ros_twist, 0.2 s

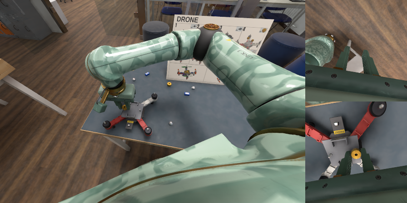R 400 15 66, 0 1 -100, 41 91 1, 24. L 437 520 121, 0 0 -100, 100 3 0, 31. Base. Head -20 57. Camera 156 -23 440, 51 -19 -84, -34 -94 0

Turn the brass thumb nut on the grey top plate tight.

right_twist: {linear: {x: -0.005, y: 0.002, z: 0.000}, angular: {x: -0.04, y: 0.01, z: -2.08}}
right_gripper: {position: 0.018}
left_twist: {linear: {x: 0.000, y: 0.000, z: 0.000}, angular: {x: 0.00, y: 0.00, z: 0.00}}
left_gripper: {position: 0.031}
cmd_vel: {linear: {x: 0.000, y: 0.000}, angular: {z: 0.00}}
head: {pan: 0.00, tilt: 0.00}
